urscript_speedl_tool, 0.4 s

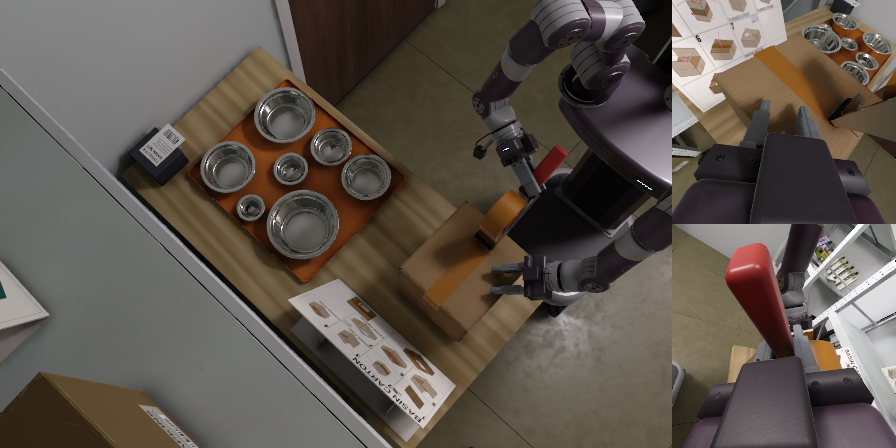R 350 1437 529, 43 26 -86, -50 -73 -47, 27. L 275 1571 351, -84 53 8, 9 -1 100, 39. Base. Camera 2649, -6 95 30, 100 7 0

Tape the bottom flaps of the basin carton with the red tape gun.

speedl(in_tool([0.055, -0.053, -0.023, 0.00, 0.00, 0.00]), a=5) # right
rq_move(254) # right
speedl(in_tool([-0.034, 0.008, 0.019, 0.00, -0.01, 0.00]), a=5) # left
rq_move(255) # left
set_base([0.000, 0.000, 0.000])
